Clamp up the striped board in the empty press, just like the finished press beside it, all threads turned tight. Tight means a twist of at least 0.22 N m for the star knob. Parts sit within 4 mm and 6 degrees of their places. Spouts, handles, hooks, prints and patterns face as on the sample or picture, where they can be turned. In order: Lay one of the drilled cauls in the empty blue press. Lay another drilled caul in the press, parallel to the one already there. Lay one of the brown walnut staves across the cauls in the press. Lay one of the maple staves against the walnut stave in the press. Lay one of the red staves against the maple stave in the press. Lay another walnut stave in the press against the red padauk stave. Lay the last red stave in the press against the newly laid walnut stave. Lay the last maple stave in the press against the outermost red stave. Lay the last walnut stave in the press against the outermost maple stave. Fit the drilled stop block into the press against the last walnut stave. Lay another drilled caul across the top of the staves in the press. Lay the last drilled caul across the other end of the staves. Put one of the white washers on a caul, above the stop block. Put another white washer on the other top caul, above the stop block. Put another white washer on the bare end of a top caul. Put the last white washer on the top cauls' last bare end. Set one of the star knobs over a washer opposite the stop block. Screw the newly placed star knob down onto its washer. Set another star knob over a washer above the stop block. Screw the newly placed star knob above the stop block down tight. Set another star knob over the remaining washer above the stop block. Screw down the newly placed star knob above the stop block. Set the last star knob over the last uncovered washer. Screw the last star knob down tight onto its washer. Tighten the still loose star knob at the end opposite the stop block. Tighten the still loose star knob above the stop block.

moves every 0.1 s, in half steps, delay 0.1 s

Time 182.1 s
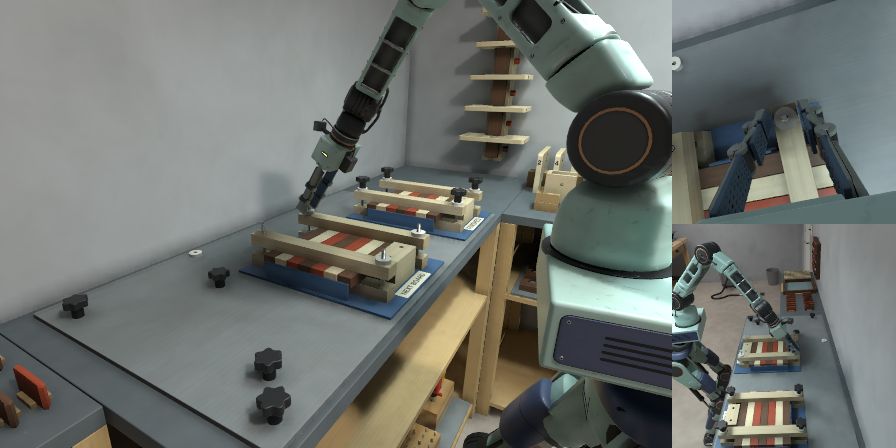C519 R483573499458586528555500584039e546455423

R462452488
R437474479498500496500
R418498476497500497500
R408518472497500497500e432534477
R408524472
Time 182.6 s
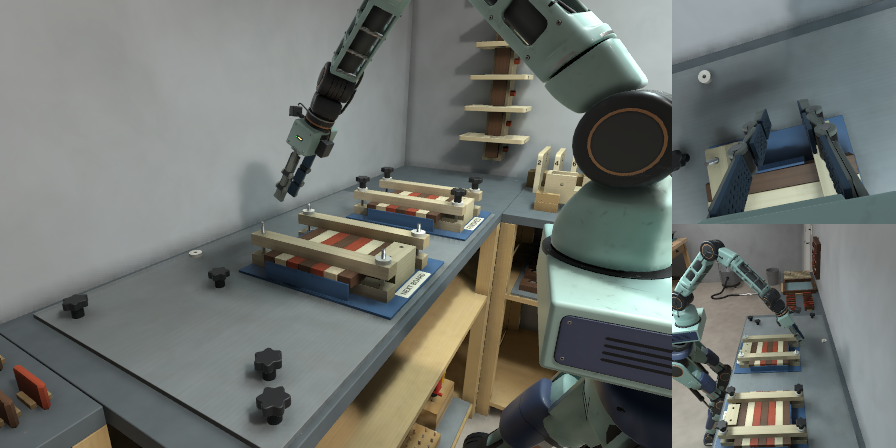C519 R465567493460588526555500584039e533457413

R407524470499500498500
R410524471498500496500
R410528471498500496500
R410528471499500498500
R410530471499500498500
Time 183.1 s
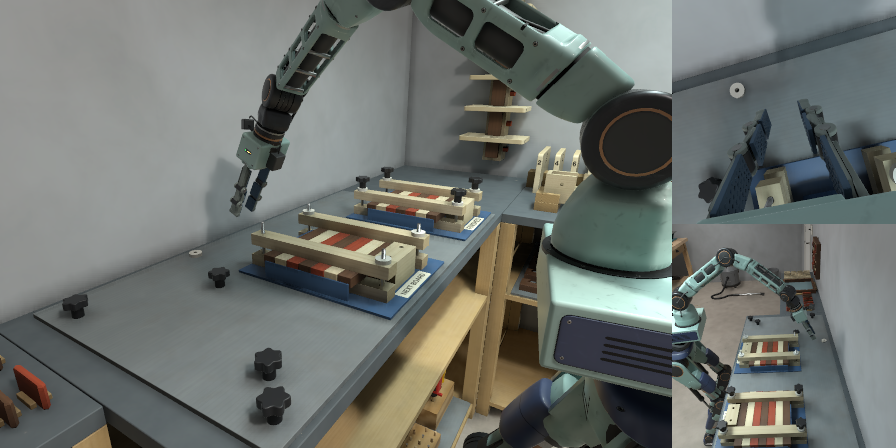C519 R440574485463590524554500584039e517471408

R413530474499500498500
R415534473499500498500
R423536476499500498500
R445534482
R474528494
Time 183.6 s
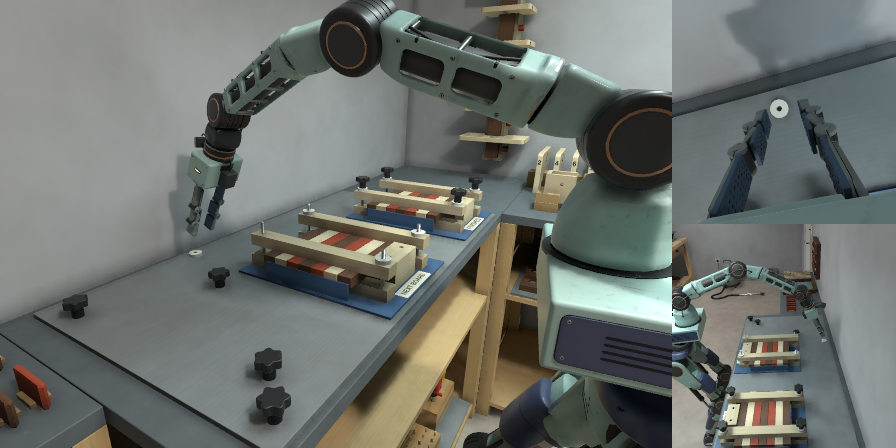C519 R420583479466591523555499584039e506488407

R491514499
hold
hold
hold
hold
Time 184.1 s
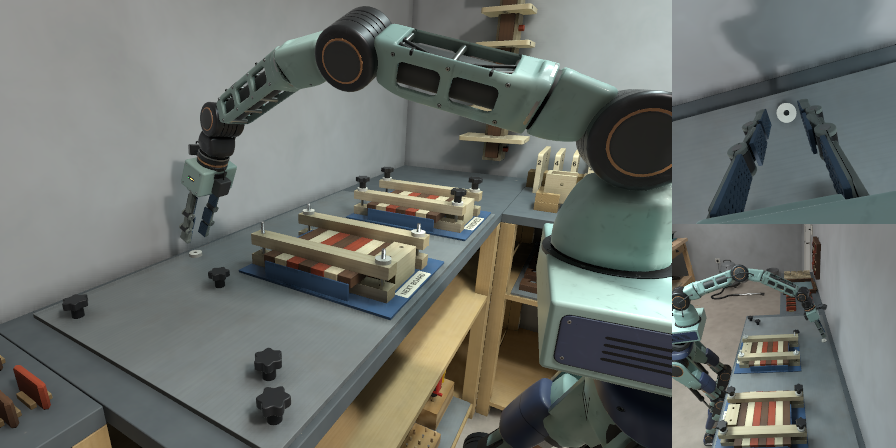C519 R418585478465591523555499584039e505493407

hold
R498514501500500500507
R494528502
R493538505
R493540505
R495532504
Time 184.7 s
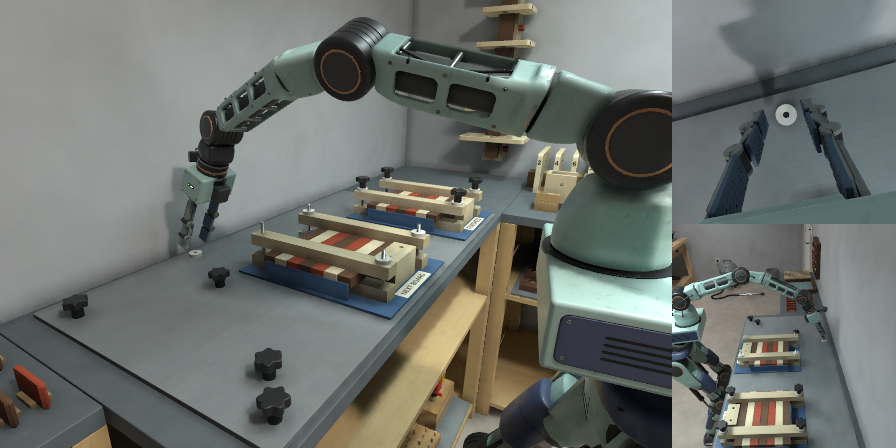C519 R417590479465591523555499584046e504497408

R496522502
R498510501
R498504501
hold
hold
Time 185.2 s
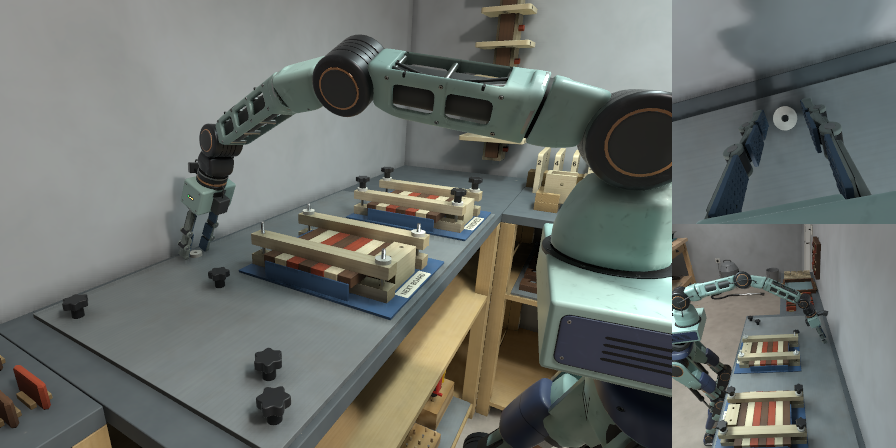C519 R416596479465591523554499584046e504502409

R500500500498500501460
R500500500498500501460
R501500502500500500460
R500500500500500500465
hold
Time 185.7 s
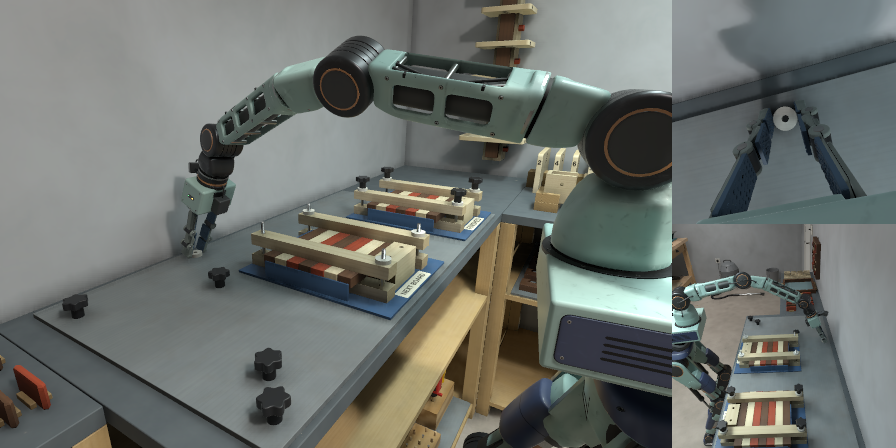C519 R416596480465591523555500584029e504502410

hold
R502496499
R506482498
R515462494
R538446486
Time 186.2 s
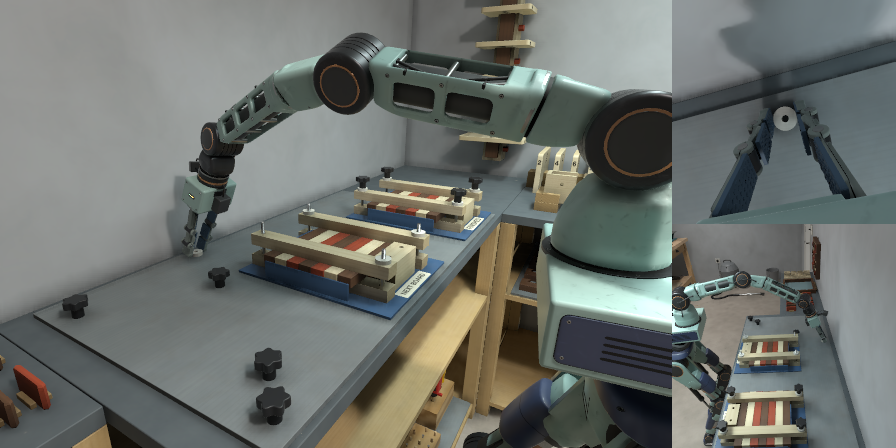C519 R417593479464591523555500584029e505496409

R562438476e522396465
R576436470
R583438469
R581440470
R583442469
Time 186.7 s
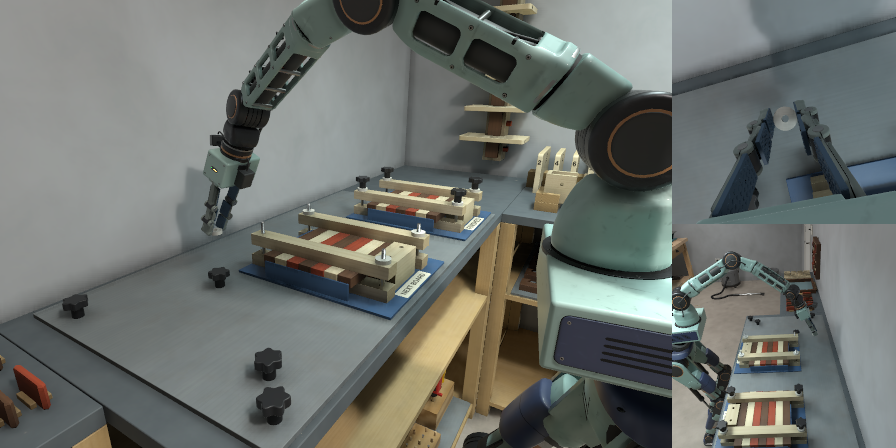C519 R433578473464590523555500584029e512472401

R584444469
R583450471
R574466475
R559486480
R534510488
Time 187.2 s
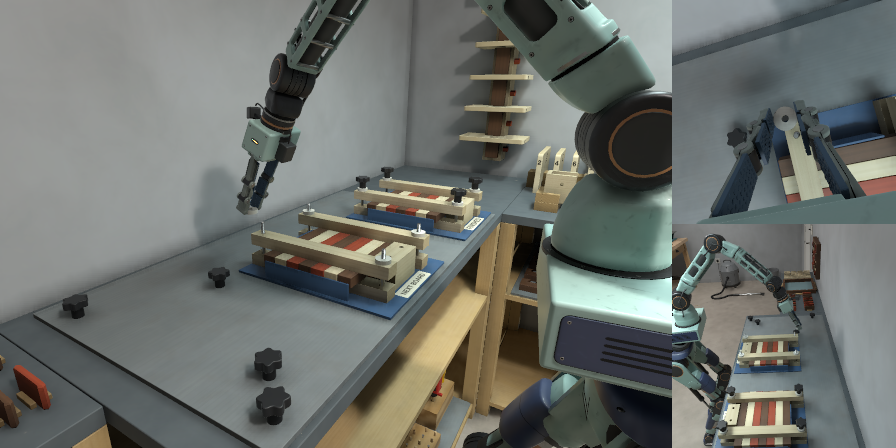C519 R457564464464590523555500584029e531449394

R514524496
R503520501
hold
hold
hold
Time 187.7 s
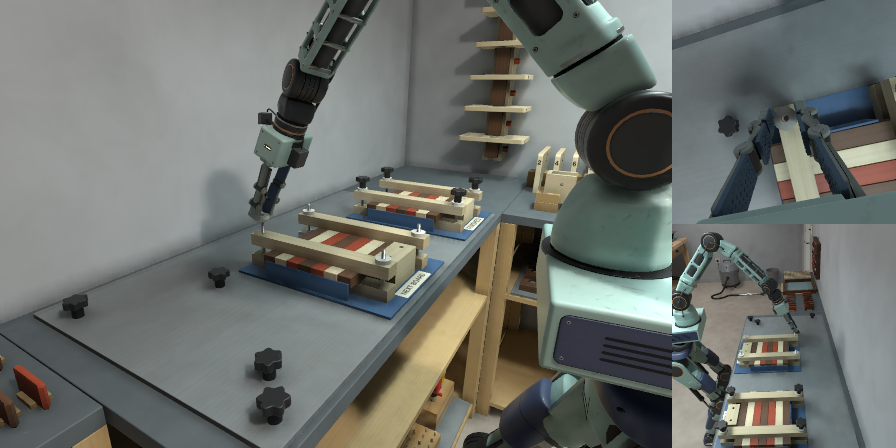C519 R460567463465591523555500584029e531450395

R498506501502500499500
R498512501
R500514500
R500512500
hold
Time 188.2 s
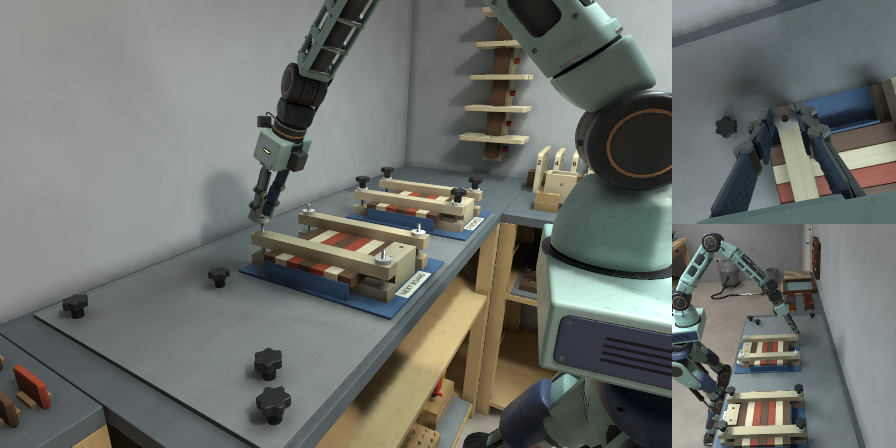C519 R460569464465591524555499584029e530450395

R500502500
hold
hold
R500514500
R500528500
R501528502
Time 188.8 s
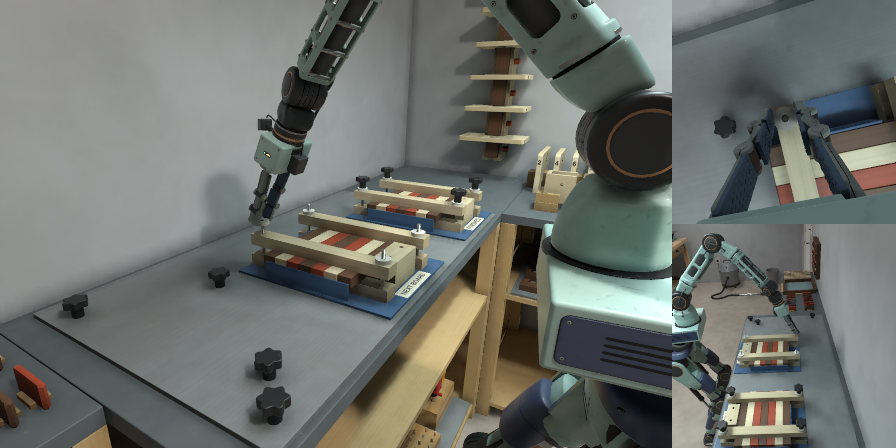C519 R460572463465591523555499584029e529452397

R500520500
hold
hold
R500502500
hold
hold
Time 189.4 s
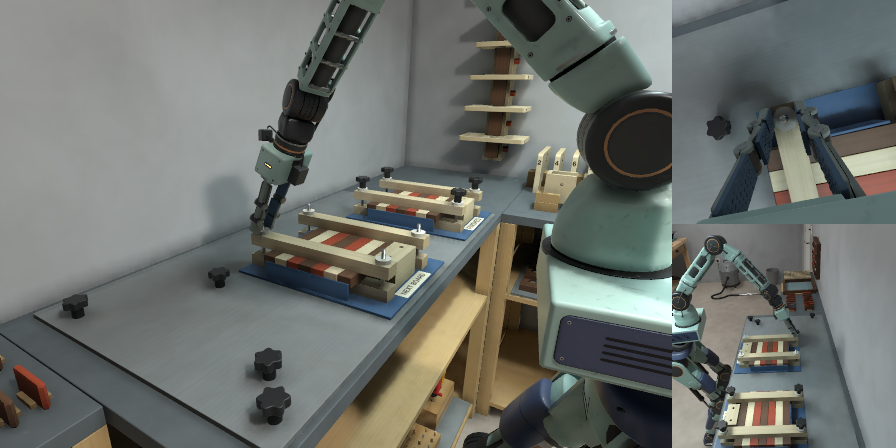C519 R460575464465591523555500584029e528453398

hold
R500502500500498500510
hold
R500500500500500500500
hold
R499488498
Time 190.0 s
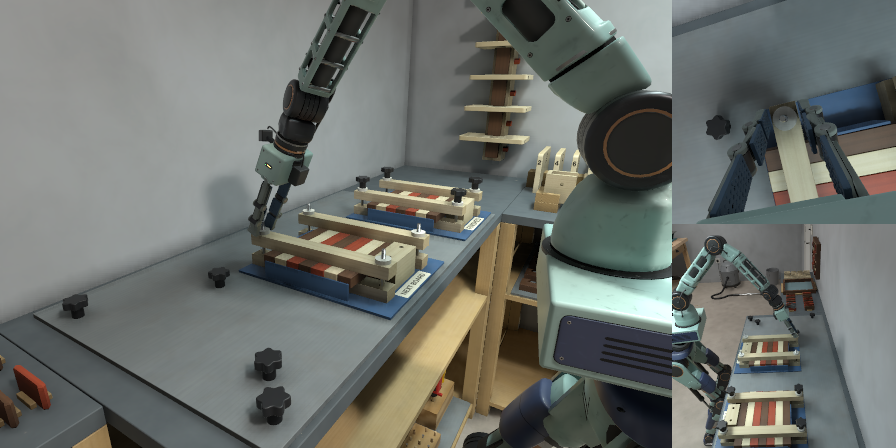C519 R460576463465591523554500584039e528453399

R497468499
R488452492500498500500
R473450481500496500500e499488466
R450462465501490502500e489496463
R429482450503486501500e479508472
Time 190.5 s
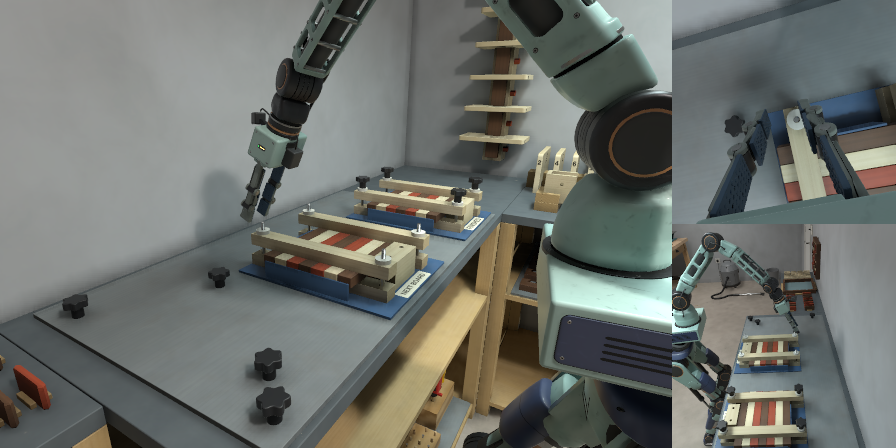C519 R453565459463590522551500586039e528450392

R419502441503484501500e472518479
R413512439502484504500e466524482
R417516437502484504500
R415516438502484504500
R416516440502484504500
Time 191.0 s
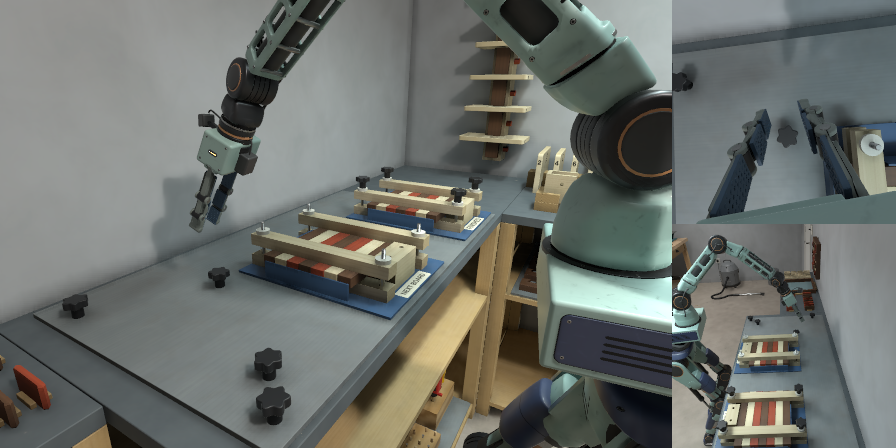C519 R433567444459590518538499592039e521455387

R415518438500484504500
R417518437500484504500
R418518439502484504500
R415520438502482504500
R416522440500484504500
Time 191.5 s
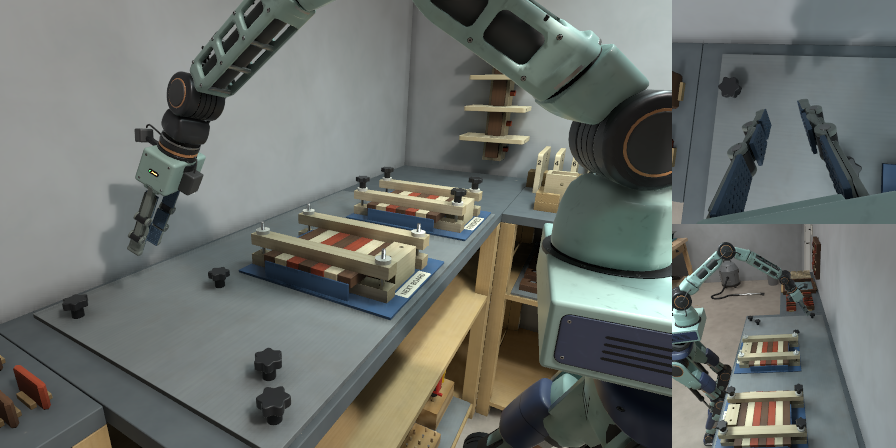C519 R410572427455588512524499597039e511466383

R419522443500484504500
R421524442500484506500
R439528454500488504500
R462528473501492502500
R482522488501496502500
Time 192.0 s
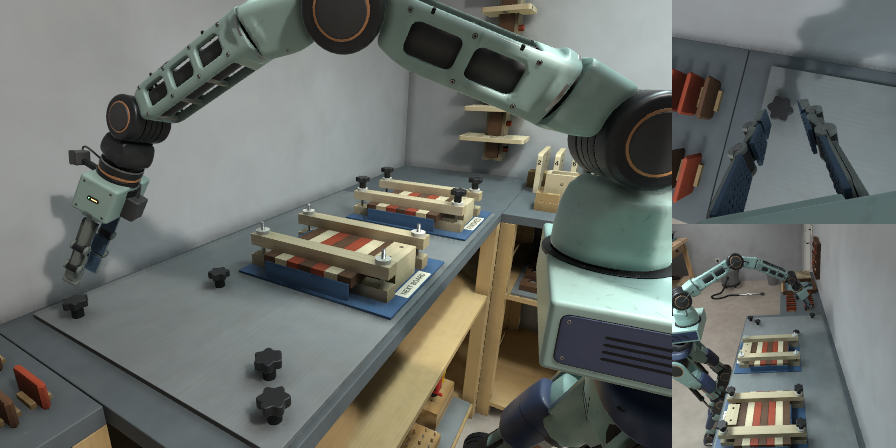C519 R390579413452587506511499599039e501483381

hold
hold
hold
hold
hold
R496514502498494501514
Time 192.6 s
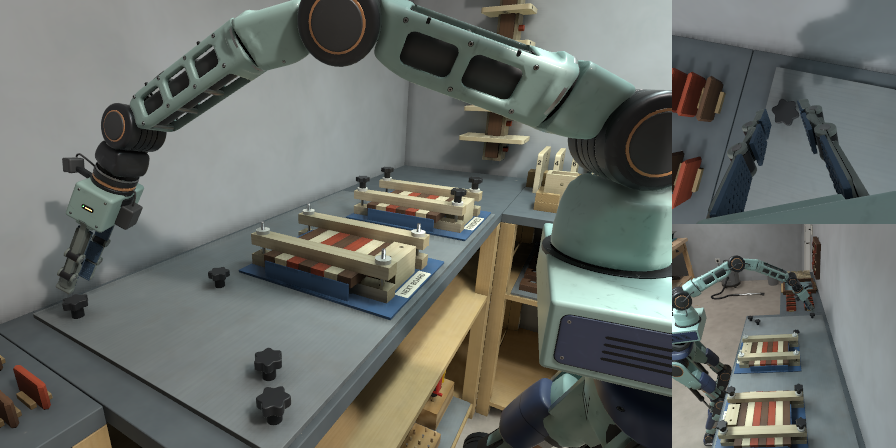C519 R389581412451587505510499600039e500486381

R494528500498488501500
R490544502500490500500
R487546499
R491542499
R494528500
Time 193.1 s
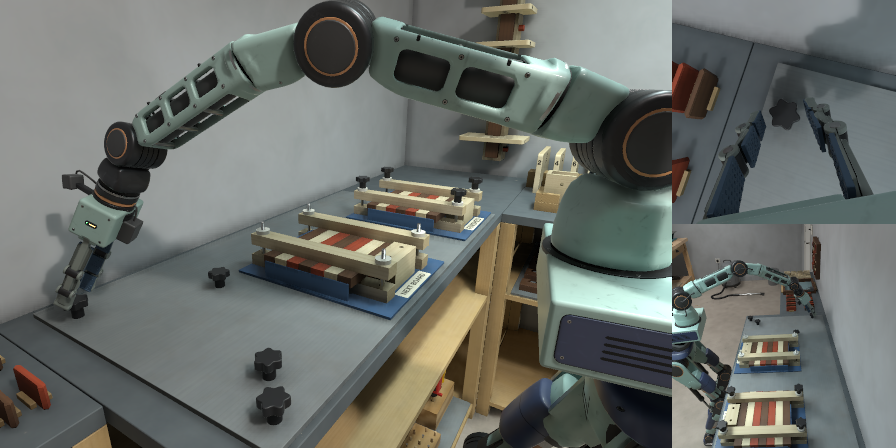C519 R387591412451587502503500600053e498495385

R496514502
hold
hold
hold
R499500498500498500460
R500500500500498500460
